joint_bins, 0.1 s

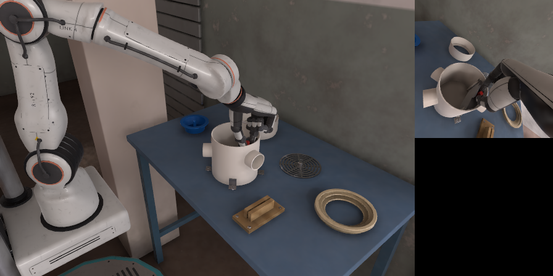R joints 32 0 117 30 41 -75, 564 -193 153, 6 0 -100, 100 7 5, 6, tips 22 47 176, 24 85 178, 9 64 90, -14 60 81, -32 59 73. Torso joints 418. Base. Camera -14 -768 664, 50 69 -53, 80 -60 -2

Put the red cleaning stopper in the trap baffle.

128 128 128 128 128 128 25 128 128 128 128 128 128 128 129 129 128 127 131 128 128 130 128 128 128 128
